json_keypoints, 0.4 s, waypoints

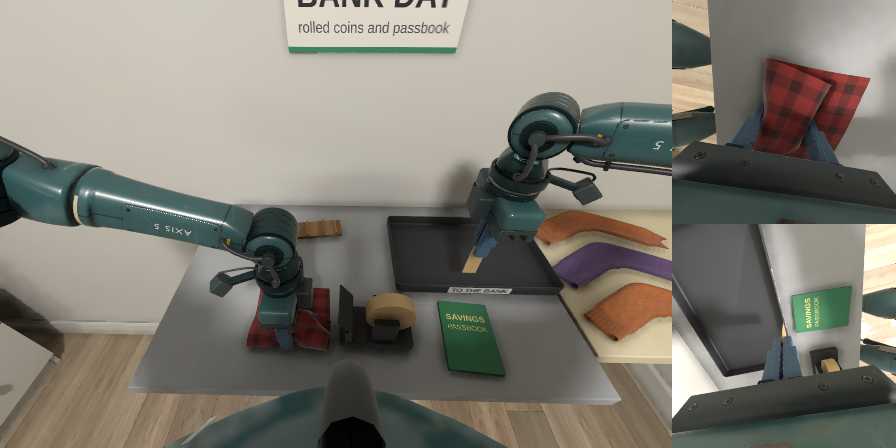R 432 -223 917, 0 -1 -100, -100 0 0, 1. L 347 93 796, -6 0 -100, 100 -1 -6, 55. Base. Camera 111 3 1267, 73 3 -69, 4 -100 0
{"right": {"points": [432.5, -222.6, 1037.1, 442.8, -223.2, 917.1, 421.4, -223.2, 917.2]}, "left": {"points": [354.5, 93.8, 916.2, 384.6, 93.0, 794.1, 309.5, 93.7, 798.8]}, "base": [0.0, 0.0, 0.000]}

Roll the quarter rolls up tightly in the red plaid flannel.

{"right": {"points": [432.6, -222.2, 1037.2, 442.2, -222.8, 917.2, 422.2, -222.8, 917.2]}, "left": {"points": [387.2, 92.1, 919.6, 396.9, 91.6, 794.2, 323.6, 92.3, 811.1]}, "base": [0.5, 0.6, 0.000]}
